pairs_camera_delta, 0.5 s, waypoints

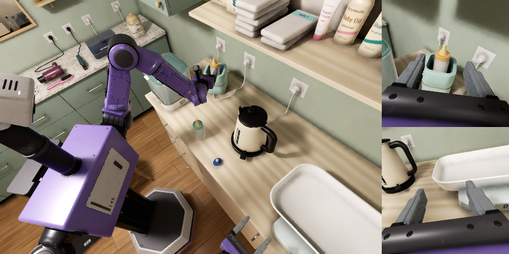R 217 343 623, 77 -50 40, 63 56 -53, 72. L 87 -282 943, 28 -71 65, 95 11 -28, 70. Camera 878, -18 -57 -81

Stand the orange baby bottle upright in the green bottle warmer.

done
